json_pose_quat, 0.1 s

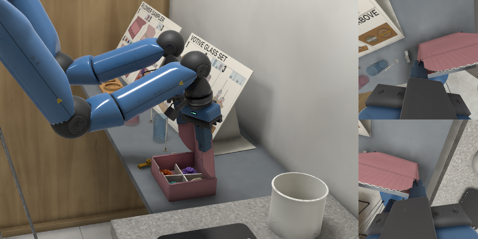R 590 -79 161, 18 5 -98, 58 -81 7, 1. L 565 92 160, 19 0 -98, -32 -94 -7, 1. Base. Camera 220 -1407 848, 20 89 -41, 98 -20 5
{"right": {"position": [0.590, -0.079, 0.161], "rotation": [0.004, 0.947, 0.306, 0.096], "gripper": 0.001}, "left": {"position": [0.565, 0.092, 0.160], "rotation": [0.018, -0.981, 0.167, -0.094], "gripper": 0.001}, "base": [0.000, 0.000, 0.000]}

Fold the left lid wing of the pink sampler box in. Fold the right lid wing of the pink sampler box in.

{"right": {"position": [0.579, -0.075, 0.156], "rotation": [-0.002, 0.966, 0.219, 0.134], "gripper": 0.000}, "left": {"position": [0.556, 0.086, 0.156], "rotation": [0.019, -0.988, 0.078, -0.131], "gripper": 0.000}}
